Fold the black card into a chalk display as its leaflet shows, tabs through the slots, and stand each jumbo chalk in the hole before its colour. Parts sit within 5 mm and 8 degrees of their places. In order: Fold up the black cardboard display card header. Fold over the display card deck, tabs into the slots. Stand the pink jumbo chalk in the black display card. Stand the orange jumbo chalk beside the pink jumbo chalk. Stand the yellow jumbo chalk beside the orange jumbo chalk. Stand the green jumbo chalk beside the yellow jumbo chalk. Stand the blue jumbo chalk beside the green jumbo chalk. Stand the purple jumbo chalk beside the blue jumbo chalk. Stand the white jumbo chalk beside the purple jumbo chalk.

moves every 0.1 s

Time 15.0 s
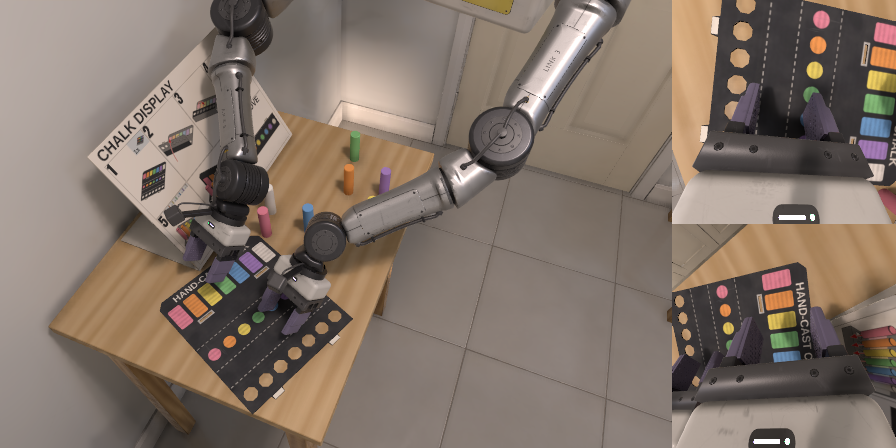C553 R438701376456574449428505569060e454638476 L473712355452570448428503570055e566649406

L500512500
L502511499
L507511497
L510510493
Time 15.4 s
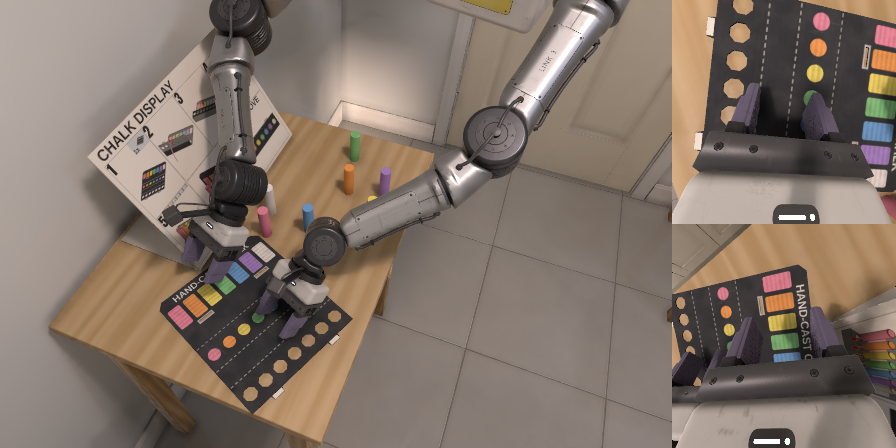C553 R437701375456574449428505569060e454638476 L472713354450569448429501570055e565650407

L511510488
R501502500 L510510487
R501509497501500499500 L510510488
R502516493502500498500 L510510490
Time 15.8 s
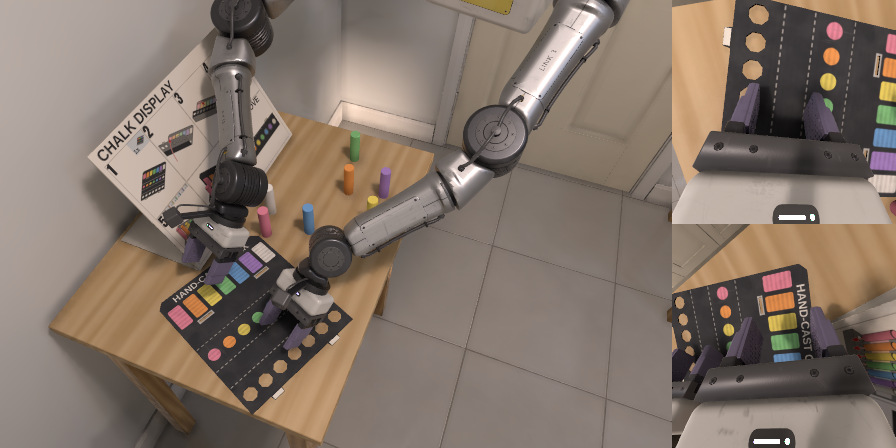C553 R437702375456574449428505569060e455638475 L474713349450569448429501570056e565649407

R503513494
R504506497 L507510500
hold
hold
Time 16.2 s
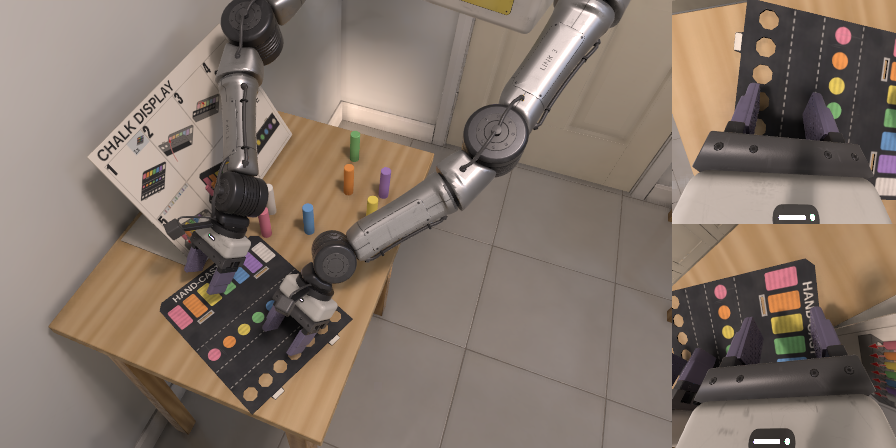C553 R438705373457575450428506569060e459640472 L475713347450569448429501570055e564649407

R500501503501500500500
hold
hold
hold
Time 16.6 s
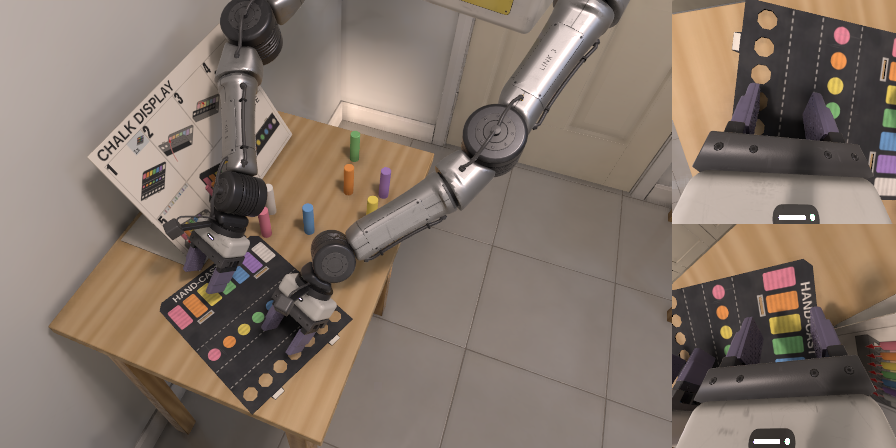C553 R438705373457575450428505569060e459640472 L475713347450569448429501570055e564649407

R501501502
hold
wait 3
R502502503
R503503503
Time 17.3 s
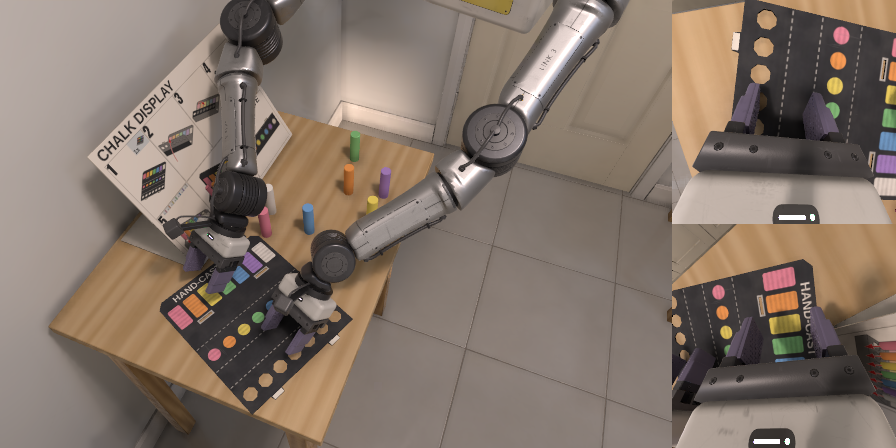C553 R438705373457575450428505569060e459640472 L475713347450569448429501570055e564649407

hold
hold
hold
L500503500503500501500
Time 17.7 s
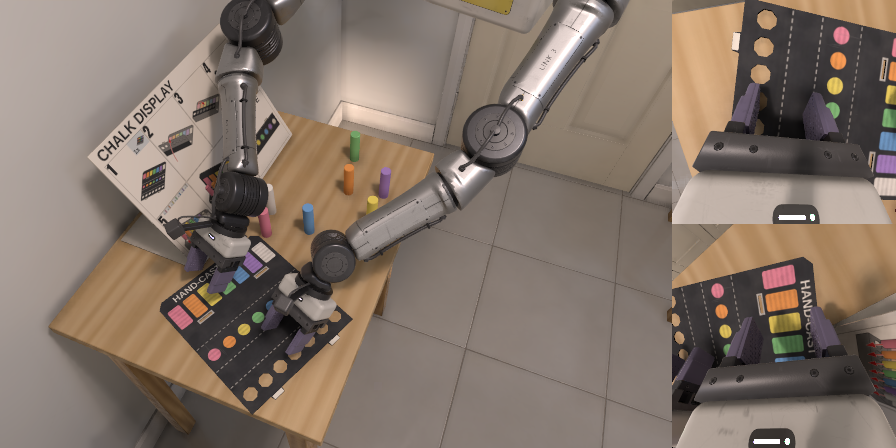C553 R438706373457575450428505569060e459640472 L475713347450569448429501570055e564649407

L496497498506500504500
L495498497506500504500
L496501497504500503500
L499503496
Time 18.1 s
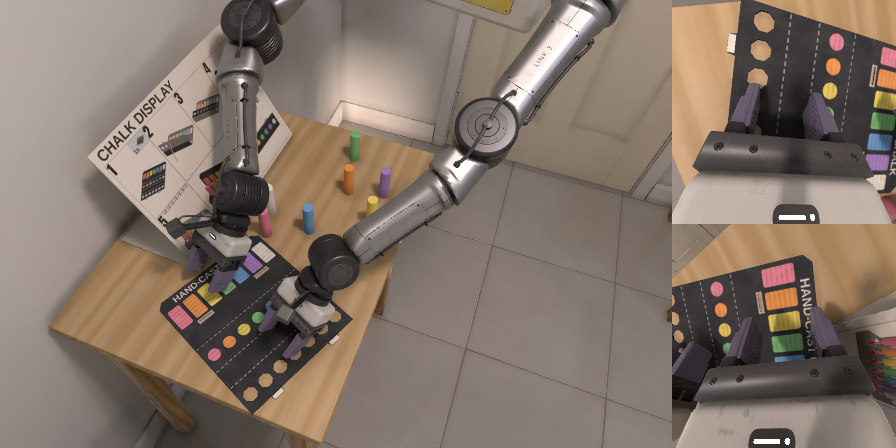C553 R438706374457576450428505569060e459640472 L474713346446570454429491570055e561647409

L503504496
L508504492
L514504486500500501500
L520504481
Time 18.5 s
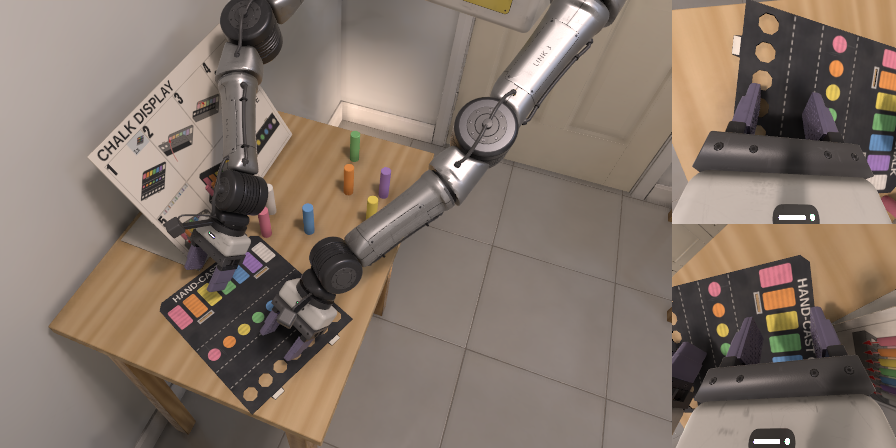C553 R438706374457576451428505570060e459640472 L475713344446570454429490570053e561647409

L522504479
L518502484
L512500490499500499500
L506496497498500498500
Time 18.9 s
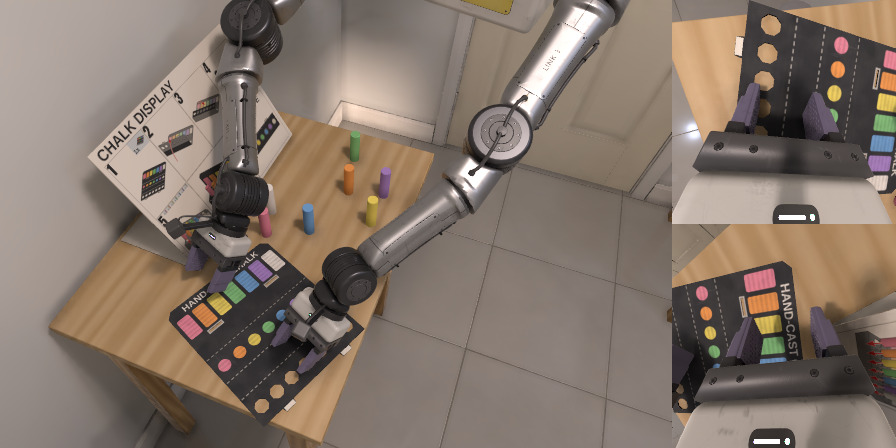C553 R438706373457576450428505569060e459640472 L480713339446570454429491569055e565648406

R500500500 L498491507497500497500
L491493521495500495500
L488498530493500493500
L492505523495500495500
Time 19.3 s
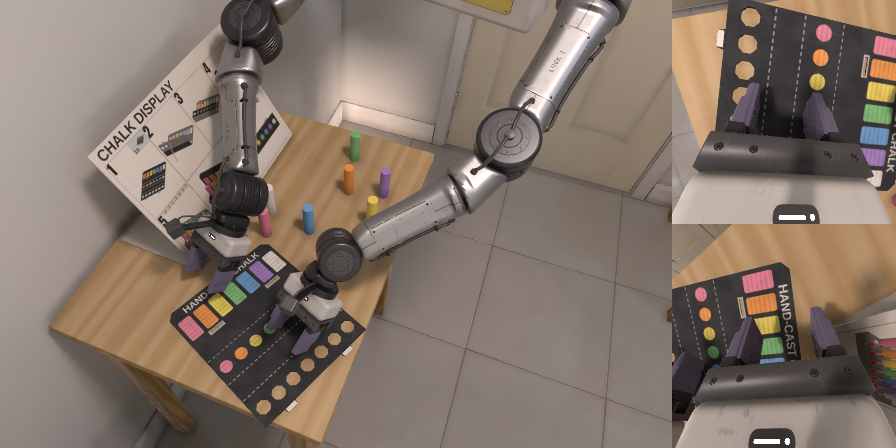C553 R438706373457576450428505569060e459640472 L477711348452571448428502570055e569648403

L497508510
L500512500
L500513499
L501511500
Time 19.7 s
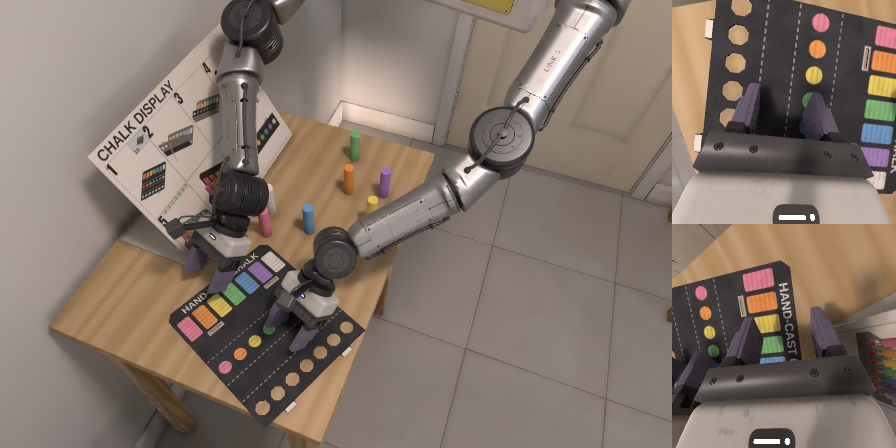C553 R438706373457576450428505569060e459640472 L476713348451570448429502570055e567649405

hold
hold
hold
hold
R505513501
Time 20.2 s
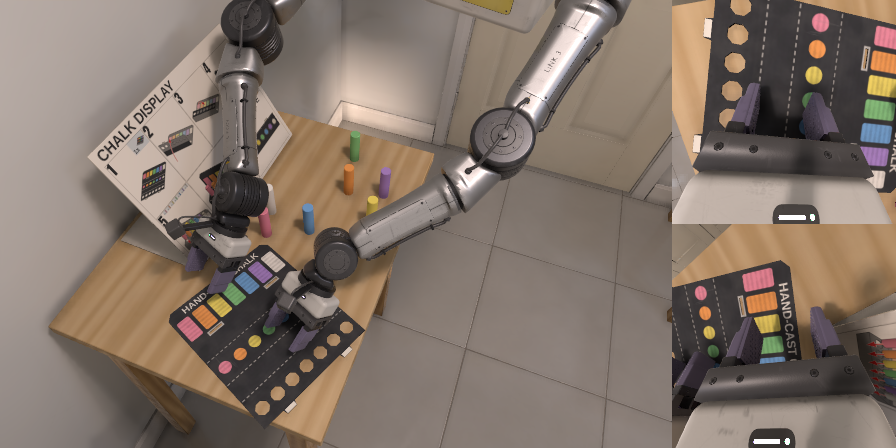C553 R438706373457576450428505569060e459640472 L476713348451570449429501570055e567649405

R509524500
R509525501
R504515500
R504507498
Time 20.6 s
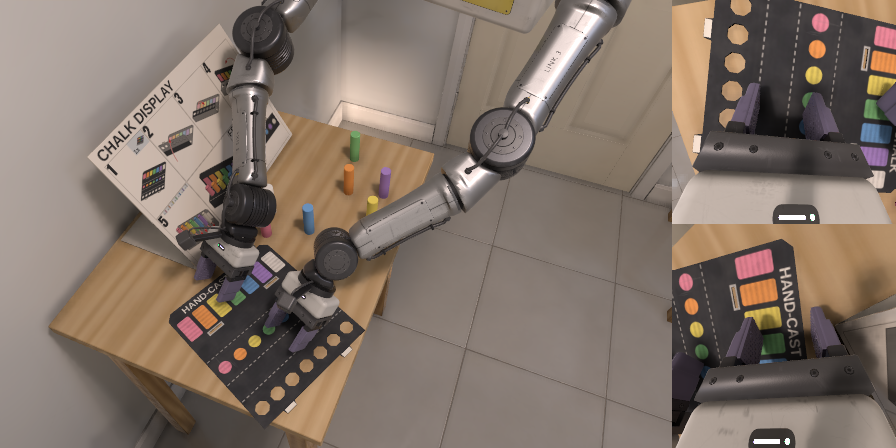C553 R441713373457575450428505570060e464644470 L476713348451570449429501570055e567649405

R507505494
R508504494
R508503495
R505498497
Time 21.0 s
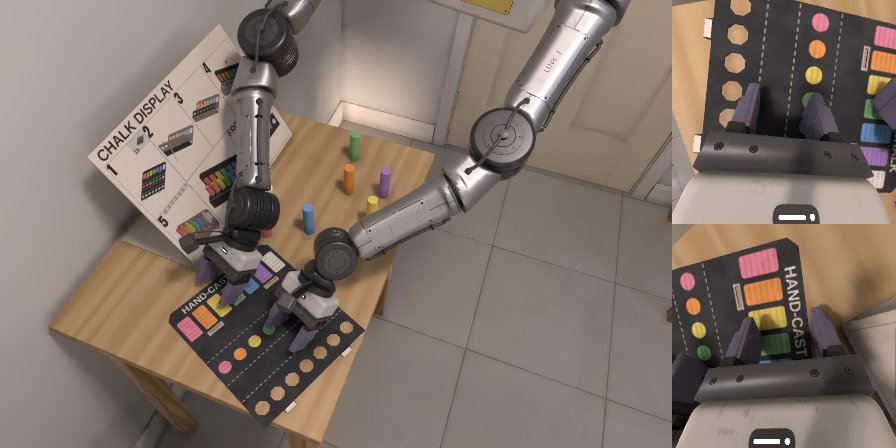C553 R442713371456576452429503570060e467644468 L476713348451570449429501570055e567649405

R504492498498499498500
R504484498496499497500
R505479497494499495500
R505477496492499492500
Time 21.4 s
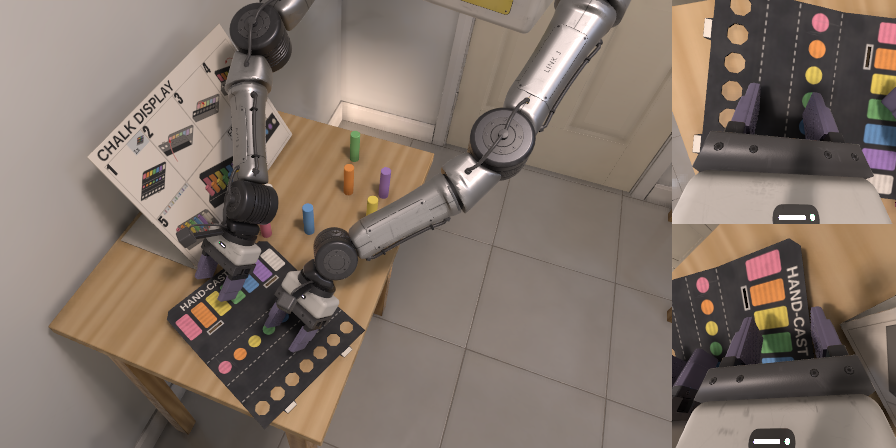C553 R442708371459575449428508569060e462642471 L476713348451570449429501570055e567649405

R506476496490500490500
R508476494488500488500
R509477493487499487500
R511481492487499488500
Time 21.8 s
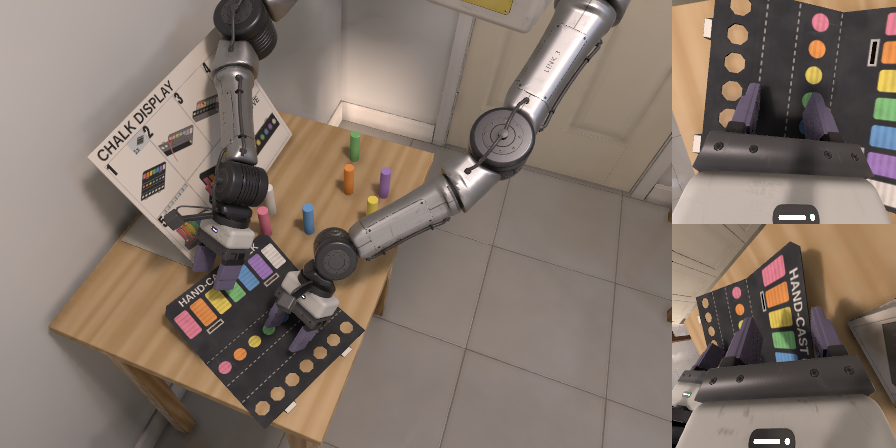C553 R443699370469573438432528567061e455640476 L476713348451570449429501570054e567649405

R513485490488499489500
R516488488490499490500
R518489486491499491460
R509492493494500494460
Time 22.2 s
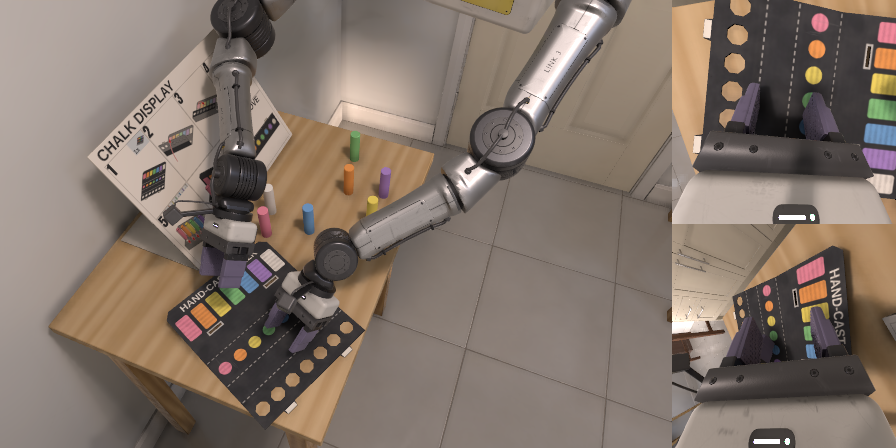C553 R449693365479567428436546562060e454640477 L476713348451570449429501570055e567649405

R503496499497500497460
R500501503
R497503505499500500460
R498502504500500500460
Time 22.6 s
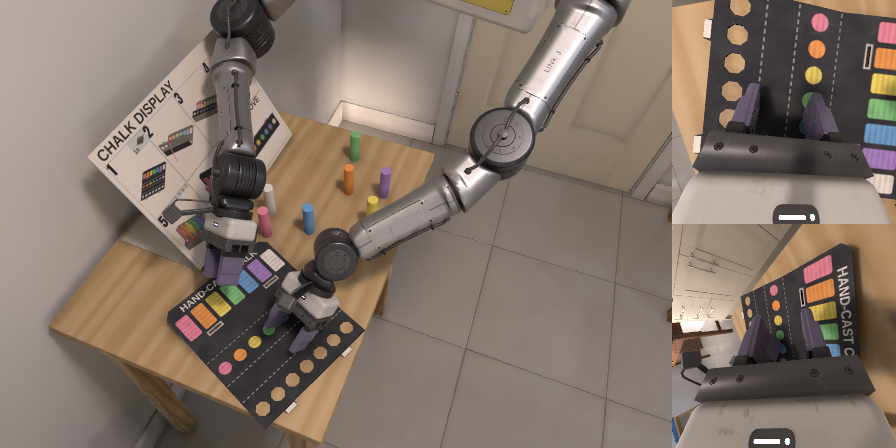C553 R449692365481565426437550560036e454641478 L476713348451570449429501570055e567649405

R501499500502500502464
R505496496505500505500
R508496494507500507500
R508496495507501508500
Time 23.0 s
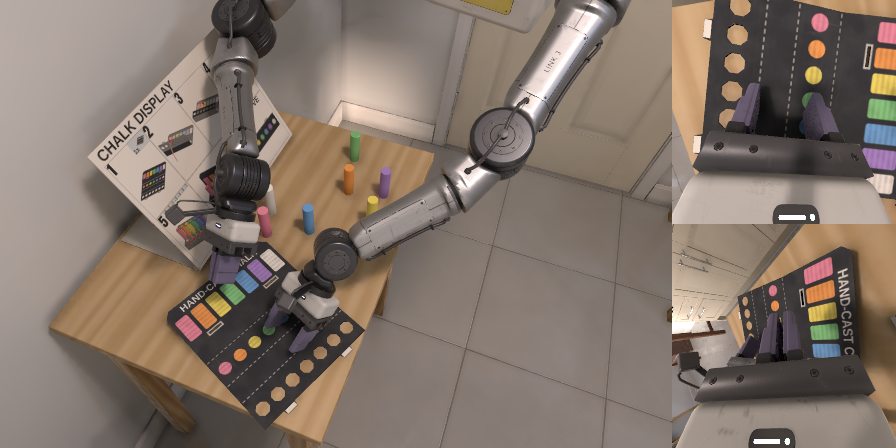C553 R450691364477568430434542563000e456639475 L476713348451570449429501570055e567649405

R507496495506501507500
R504499498504500504500
hold
hold
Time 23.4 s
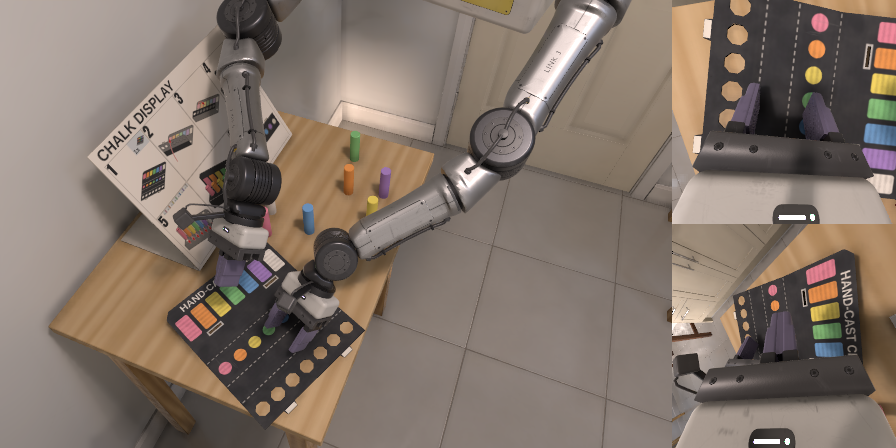C553 R452690362472570434432534565000e458637472 L476713348451570449429501570055e567649405

hold
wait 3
R500500502
R499500502
hold
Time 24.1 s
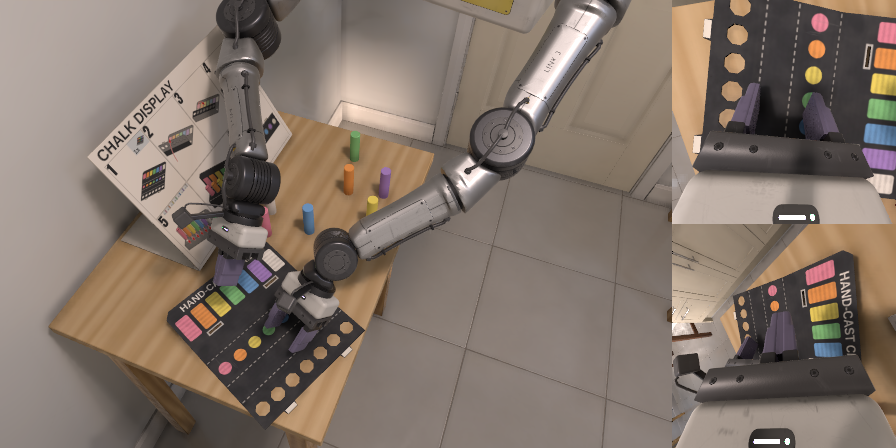C553 R452690362472570434432535565000e458637472 L476713348451570449429501570055e567649405

hold
hold
R496506505502500502540
R492512509503500503540
R489516512504500503540
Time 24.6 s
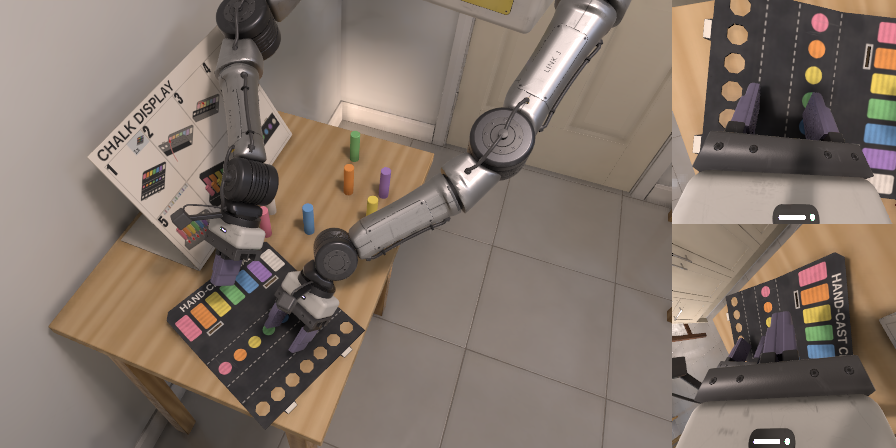C553 R450693364471571436431531566000e458638472 L476713348451570449429501570055e567649405

R489516513504500503540
R489516513504500503540
R489516512504500503540
R489515512504500503539
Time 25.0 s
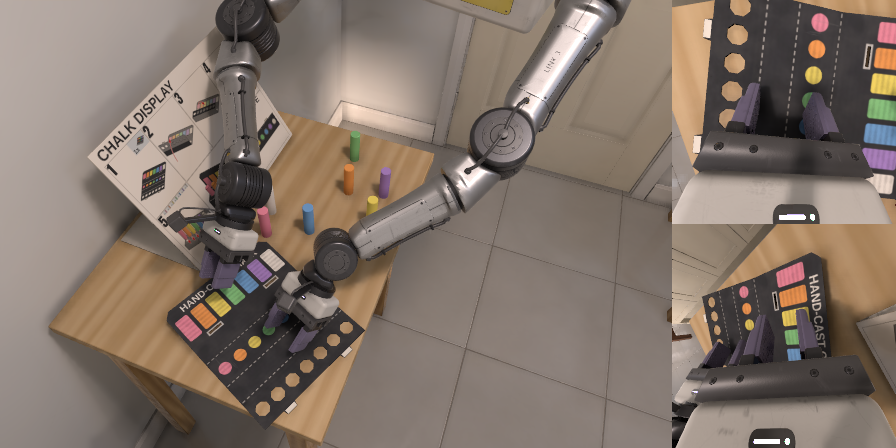C553 R445699368467573440430524567034e457639474 L476713348451570449429501570055e567649405

R489515512504500503500
R489515512504499504500
R490516511504499503500
R494523508502500502500
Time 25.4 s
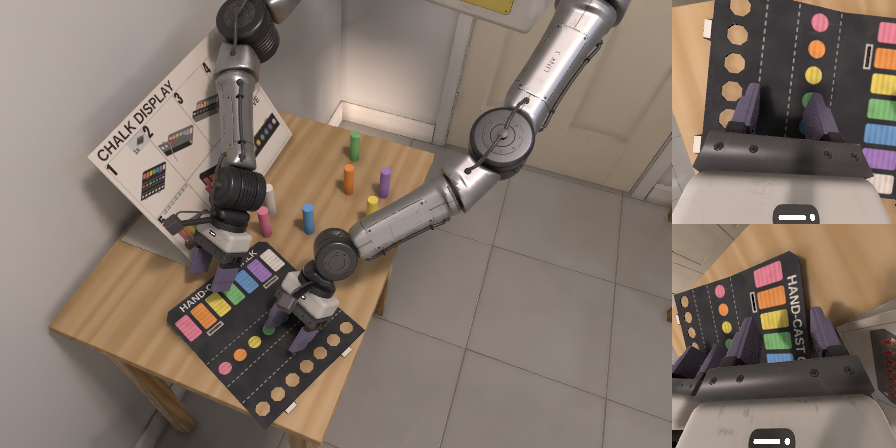C553 R440705372465574443429517568060e457641475 L476713348451570449429501570055e567649405

R499528503
R505521499500500499500
R508507495499500498500
R506496495496500496500
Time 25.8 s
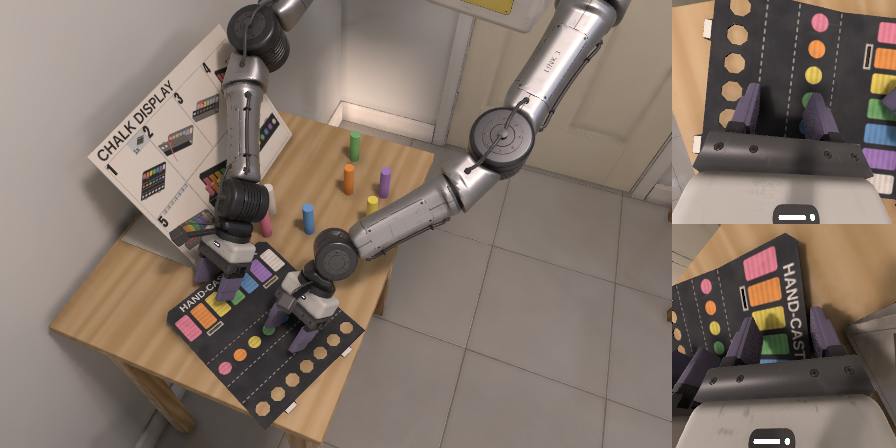C553 R442711371466574443429519568060e461645473 L476713348451570449429501570055e567649405

R505490496494500494500
R505483497492500492500
R507477495490500491500e485492510
R510473493490500490500
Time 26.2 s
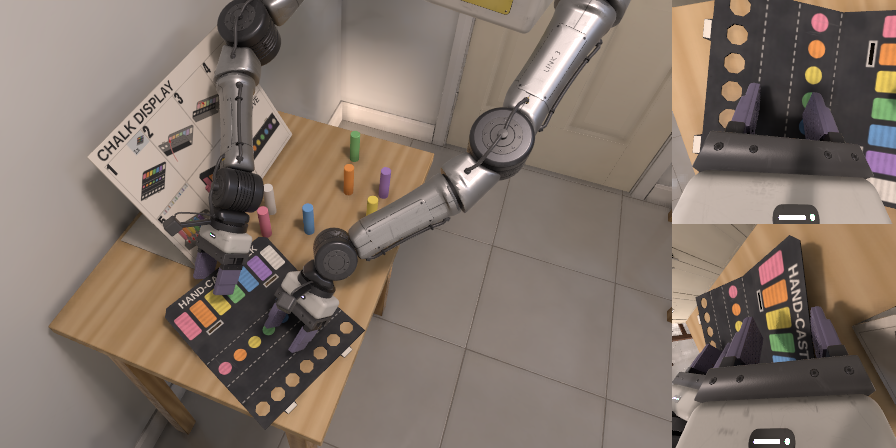C553 R443704369473571434432535565060e457643476 L476713348451570448429501570054e567649405

R513472491491500490500
R515473489492500492500
R513476489493500494460
R510483492495500496460
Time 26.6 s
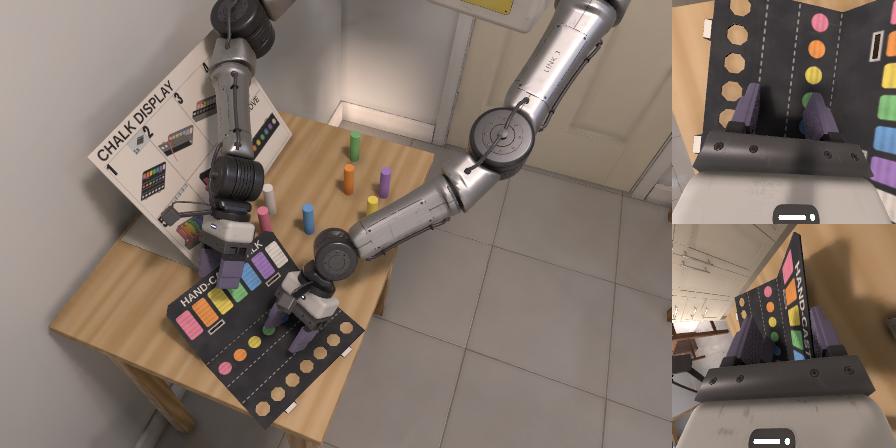C553 R448693365480566427437548561060e454640477 L476713348451570448429501570055e567649405

R506491496497500497460
R501499501
R497503505500500500460
R498503504501500501460
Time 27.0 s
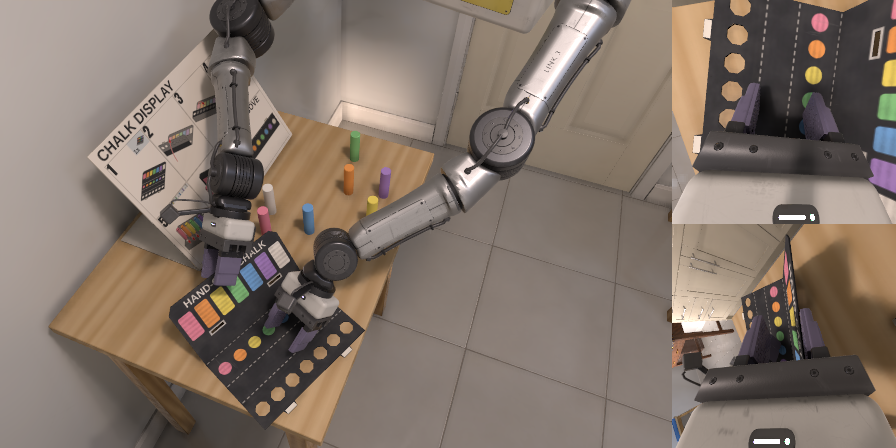C553 R448692365481565426437550560034e454640478 L476713348451570449429501570055e567649405

R502499500502500502461
R507496496504500505500
R508496494507500507500
R508496494508500508500
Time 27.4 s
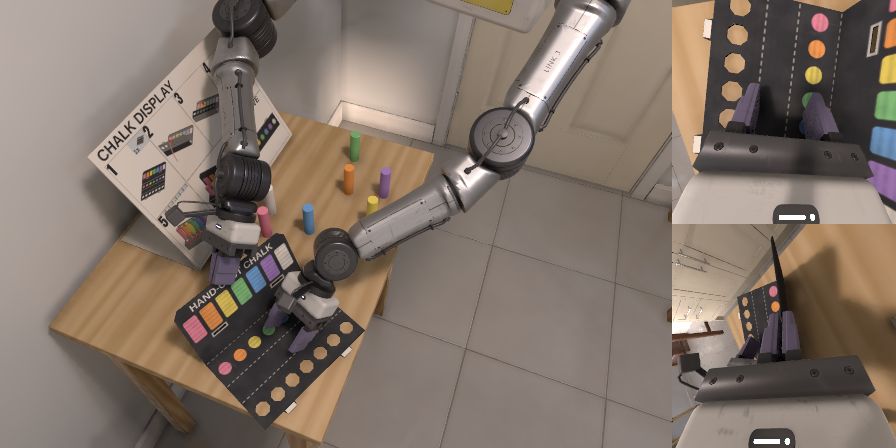C553 R450691363476568431434541563002e456638475 L476713348451570448429501570055e567649405

R507497495507500507500
R504499498504500505500
hold
hold
hold
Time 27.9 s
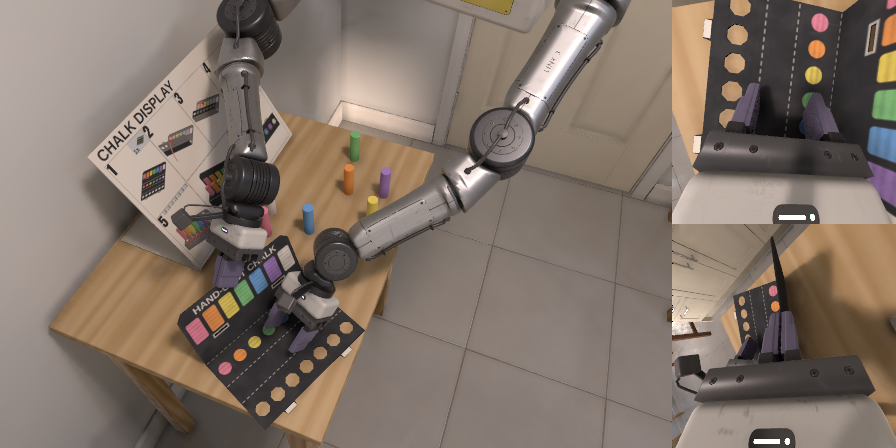C553 R452690361473570434432534565001e458636471 L476713348451570449429501570055e567649405

hold
L504499499499499498500
R499501502 L508488494
R497499500502500499500 L520482481499499500500
R496496496505500497500 L531482468
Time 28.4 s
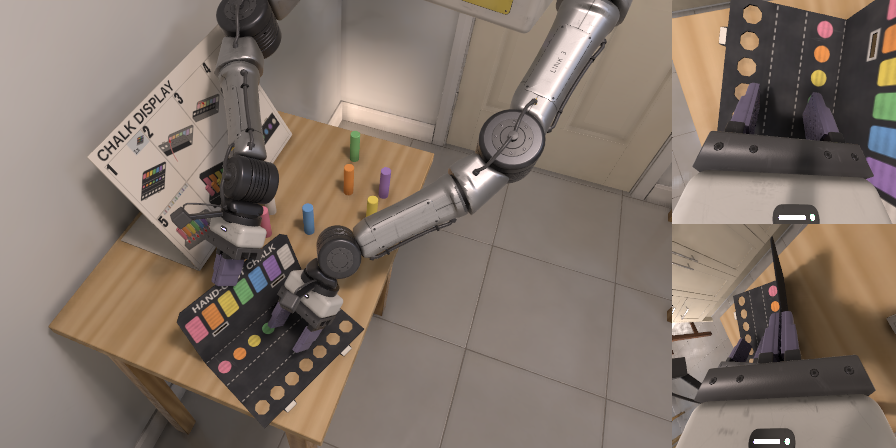C553 R451690362473570434432535565001e458636471 L478710347452570448428502569055e572647401

R495494493506500495500 L538489461500500502500
R497495494506500495500 L538494462500500503500e530493482
L538500464500500503500e526494486
R499500500502500499500 L536502466499500502500
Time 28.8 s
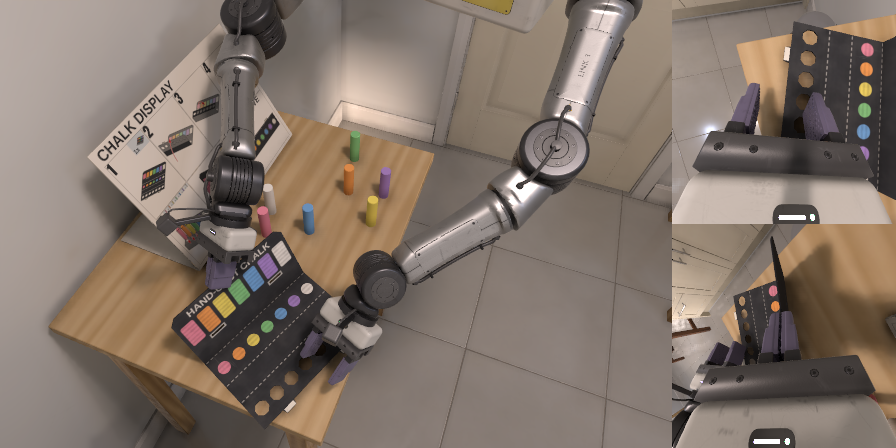C553 R450687359478577440434534567001e461633467 L495706330450568447428500569055e584645393

L524509477
L510515490
L498517501
L495515505
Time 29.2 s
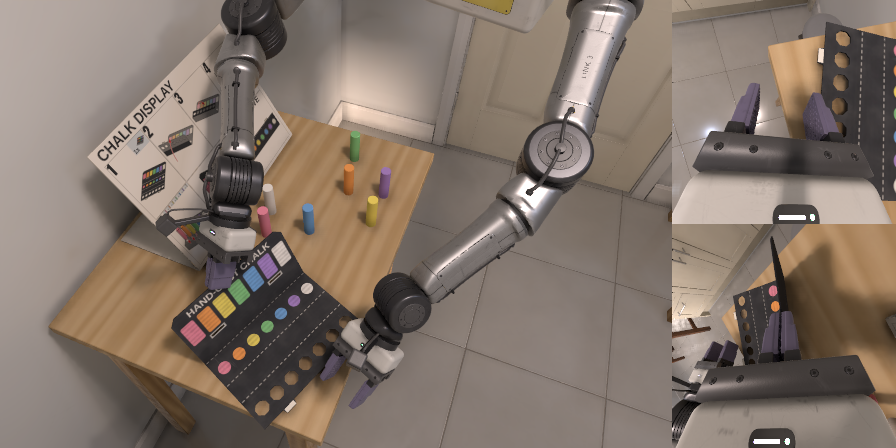C553 R450687359478577440434534567001e461633467 L502711324449568447428499569055e584646394

L493509507
L492503508
L494499506
R501501500500500500500 L496498504
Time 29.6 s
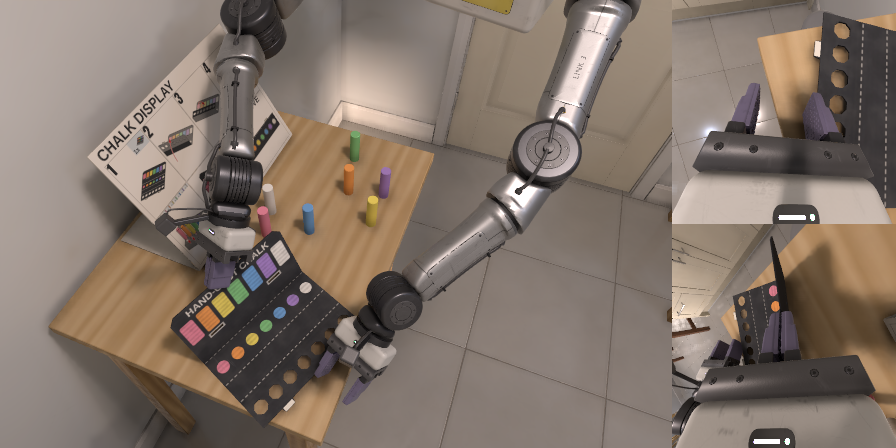C553 R449687360478577440434534567001e461633467 L499713326449568447428500569054e582648396

R504503502498501502500 L496496504
R506506504496501503500 L495492506499500500500
R506507505495501504500 L492483508497500497500
R505507505495501503500 L490474510494500494500
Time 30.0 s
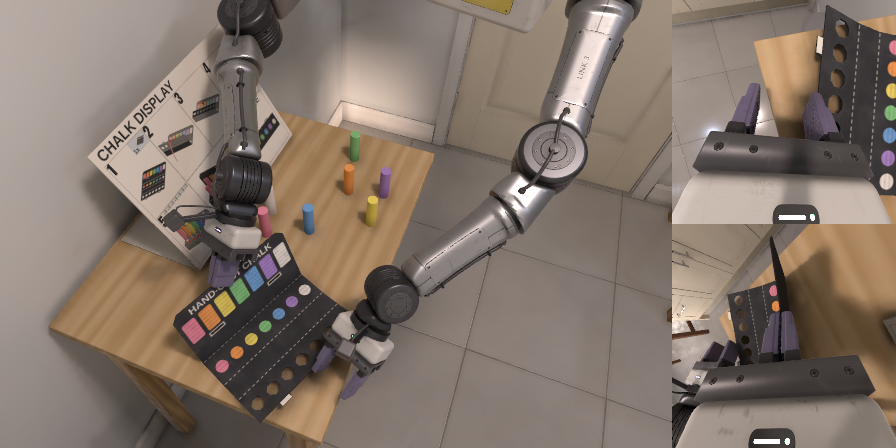C553 R450689361473572436432533565001e459635470 L498709327451567445427503569054e584646394

R504506503 L486468513491500492500
R503505502499500499500 L484469515490500491500
R503506501 L482472518491500490500
L481477520492500491500
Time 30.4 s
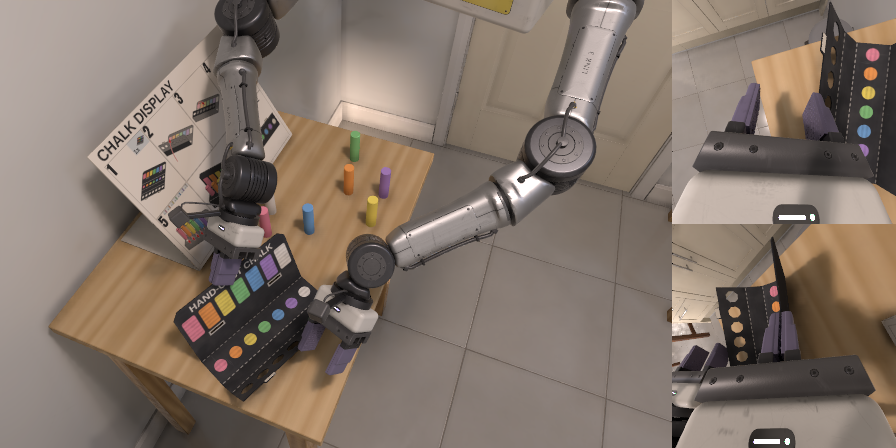C553 R450689362472570434432533565001e458636472 L492697332459566437429521567054e583641392

L482484519494500493500
L484491518496500496500
L487497515
L490499512500500501500e491497503
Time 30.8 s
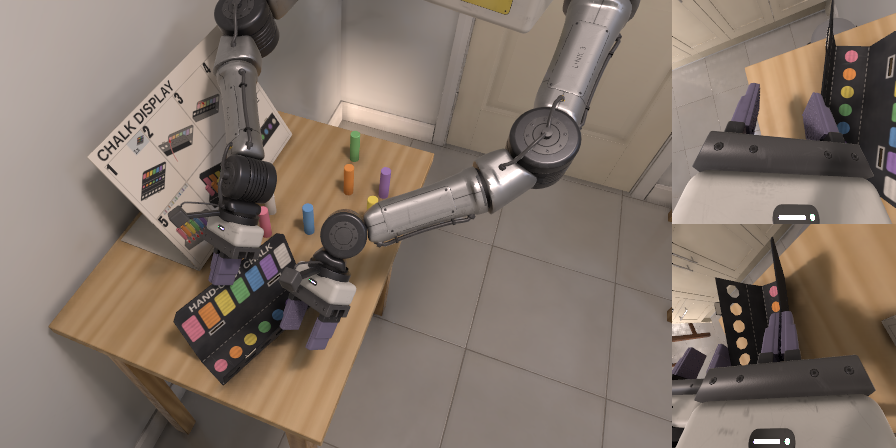C553 R450690362472570434432534565001e458636472 L485692339463564433431530566055e578640394

L492502510503500503500
L492503509504500504500
L495504507503500503500
hold
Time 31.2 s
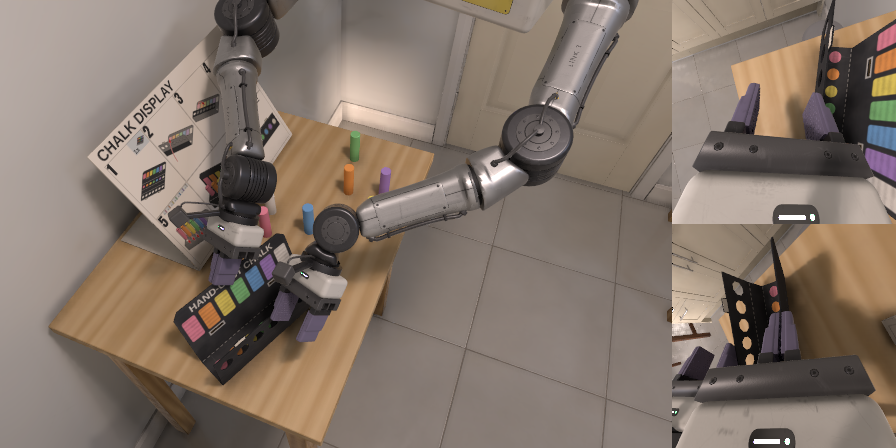C553 R450690362472570434432534565001e458636472 L482692342460565435430524567055e576639395

hold
hold
L503495499505500504500
L504489498510500508500
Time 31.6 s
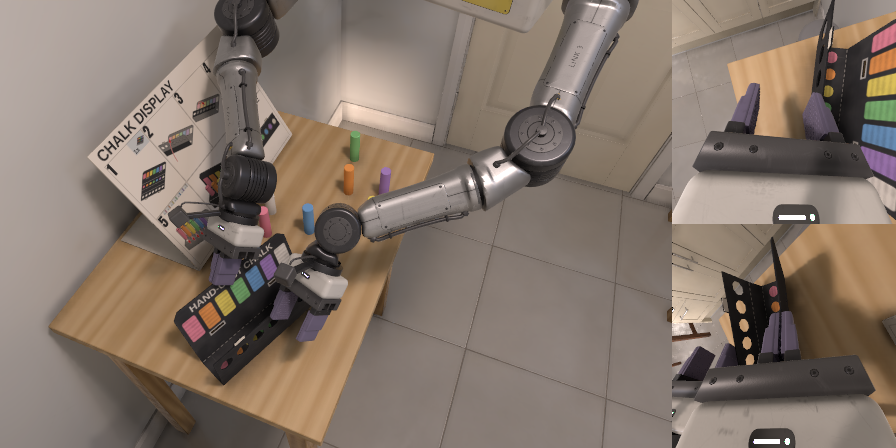C553 R450690362472570434432534565001e458636472 L482691342458567438429518568055e576639394

L503484498513500511500
L501486500513500511500
L498492503511500509500
L497498503509500506500
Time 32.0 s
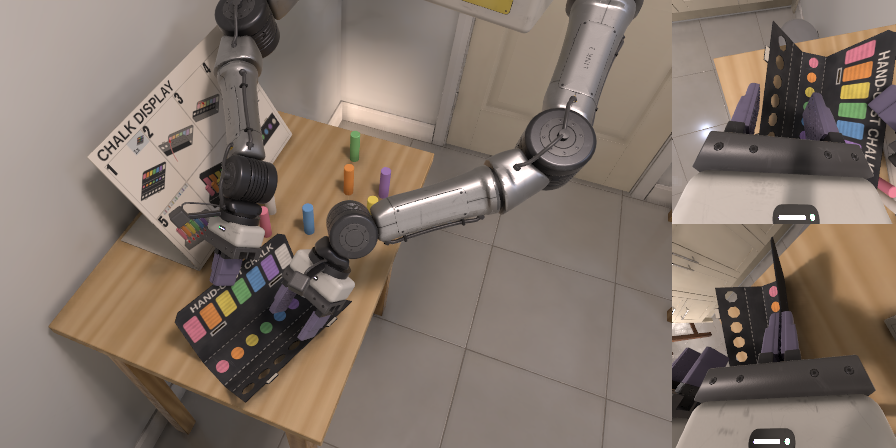C553 R451690362472570434432534565001e458636472 L482686342448569450428496569055e582638391

L498501503505500503500
hold
hold
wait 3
L502501500
